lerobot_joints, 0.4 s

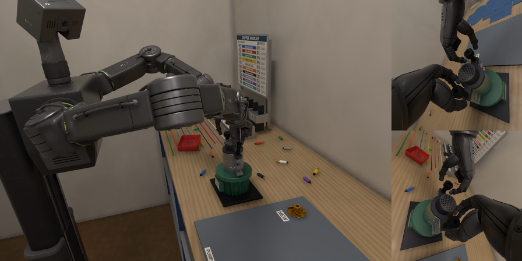R joints 107 33 -115 94 99 -37 6, 563 -57 219, -1 -2 -100, 61 79 -2, 36, tips 15 15 104, 20 63 105, 5 63 105, -9 35 49, -18 34 45. L joints 109 31 -118 99 86 -38 29, 559 49 219, -1 2 -100, -74 67 2, 36, tips 12 -15 104, 20 -63 105, 4 -64 105, -8 -35 49, -18 -34 45. Torso joints 831. Base. Camera 284 -818 604, 17 91 -37, 97 -22 -9
{"right_j1.pos": 106.6, "right_j2.pos": 33.2, "right_j3.pos": -115.5, "right_j4.pos": 94.5, "right_j5.pos": 99.3, "right_j6.pos": -37.5, "right_j7.pos": 5.8, "right_grip.pos": 44, "right_thumb_x.pos": 14.5, "right_thumb_y.pos": 14.7, "right_thumb_z.pos": 104.5, "right_index_x.pos": 19.6, "right_index_y.pos": 62.9, "right_index_z.pos": 105.1, "right_middle_x.pos": 4.9, "right_middle_y.pos": 63.1, "right_middle_z.pos": 104.8, "right_ring_x.pos": -8.7, "right_ring_y.pos": 34.9, "right_ring_z.pos": 49.2, "right_little_x.pos": -18.5, "right_little_y.pos": 34.3, "right_little_z.pos": 44.6, "left_j1.pos": 109.2, "left_j2.pos": 31.4, "left_j3.pos": -118.1, "left_j4.pos": 98.7, "left_j5.pos": 86.3, "left_j6.pos": -37.6, "left_j7.pos": 29.3, "left_grip.pos": 45, "left_thumb_x.pos": 11.5, "left_thumb_y.pos": -14.9, "left_thumb_z.pos": 104.1, "left_index_x.pos": 20.2, "left_index_y.pos": -63.3, "left_index_z.pos": 105.3, "left_middle_x.pos": 4.5, "left_middle_y.pos": -64.0, "left_middle_z.pos": 105.1, "left_ring_x.pos": -8.0, "left_ring_y.pos": -35.0, "left_ring_z.pos": 49.3, "left_little_x.pos": -18.3, "left_little_y.pos": -34.1, "left_little_z.pos": 44.7, "t1.pos": 831.3, "forward.pos": 0.0, "left.pos": 0.0, "turn_left.pos": 0.0}

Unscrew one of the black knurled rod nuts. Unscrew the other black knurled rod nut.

{"right_j1.pos": 112.1, "right_j2.pos": 23.3, "right_j3.pos": -119.8, "right_j4.pos": 102.7, "right_j5.pos": 65.9, "right_j6.pos": -61.8, "right_j7.pos": 92.7, "right_grip.pos": 22, "right_thumb_x.pos": 12.4, "right_thumb_y.pos": 26.3, "right_thumb_z.pos": 104.5, "right_index_x.pos": 19.6, "right_index_y.pos": 52.9, "right_index_z.pos": 105.0, "right_middle_x.pos": 5.2, "right_middle_y.pos": 53.6, "right_middle_z.pos": 104.8, "right_ring_x.pos": -8.7, "right_ring_y.pos": 34.2, "right_ring_z.pos": 55.1, "right_little_x.pos": -17.2, "right_little_y.pos": 32.4, "right_little_z.pos": 49.9, "left_j1.pos": 90.4, "left_j2.pos": 26.6, "left_j3.pos": -93.1, "left_j4.pos": 70.4, "left_j5.pos": 123.5, "left_j6.pos": -68.2, "left_j7.pos": -62.6, "left_grip.pos": 23, "left_thumb_x.pos": 12.4, "left_thumb_y.pos": -26.2, "left_thumb_z.pos": 104.1, "left_index_x.pos": 20.2, "left_index_y.pos": -52.7, "left_index_z.pos": 105.3, "left_middle_x.pos": 5.2, "left_middle_y.pos": -54.2, "left_middle_z.pos": 105.1, "left_ring_x.pos": -8.0, "left_ring_y.pos": -33.4, "left_ring_z.pos": 55.4, "left_little_x.pos": -17.3, "left_little_y.pos": -33.3, "left_little_z.pos": 50.3, "t1.pos": 830.6, "forward.pos": -0.1, "left.pos": -0.1, "turn_left.pos": 0.0}
